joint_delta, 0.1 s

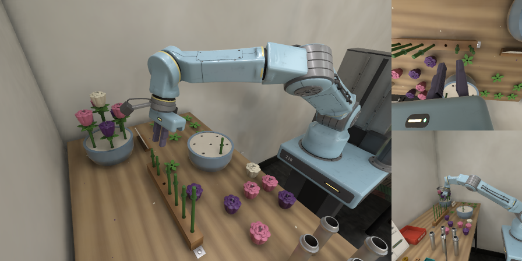R joints -8 57 -59 61 33 89 98, 727 -161 173, 25 5 -97, 23 -97 1, 21. Torso joints 503. Base. Camera 870 260 482, -45 -71 -54, -85 52 3

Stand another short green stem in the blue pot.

R509521503482513492517500 B500500500
